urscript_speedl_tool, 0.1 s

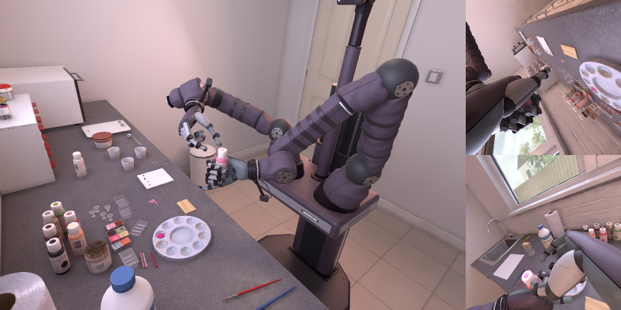R -46 330 678, 64 50 -59, -67 0 -74, 24, tips 14 14 140, 17 70 140, 7 35 80, -9 32 70, -22 32 63. L -72 430 611, -80 8 -59, 58 -12 -81, 0, tips 73 -108 89, 22 -29 65, 6 -26 56, -11 -23 54, -26 -29 68. Camera 594, 3 47 88, 100 -5 0

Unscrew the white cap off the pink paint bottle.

speedl(in_tool([0.012, -0.014, 0.010, 0.00, 0.00, 0.00]), a=5) # right
rq_move(203) # right
set_thumb([0.000, 0.000, 0.000]) # right
set_index([0.000, 0.000, 0.000]) # right
set_middle([0.000, 0.000, 0.000]) # right
set_ring([0.000, 0.000, 0.000]) # right
set_little([0.000, 0.000, 0.000]) # right
speedl(in_tool([0.000, 0.000, 0.000, 0.00, 0.02, 0.05]), a=5) # left
rq_move(255) # left
set_thumb([0.000, 0.000, 0.000]) # left
set_index([0.000, 0.000, 0.000]) # left
set_middle([0.000, 0.000, 0.000]) # left
set_ring([0.000, 0.000, 0.000]) # left
set_little([0.000, 0.000, 0.000]) # left
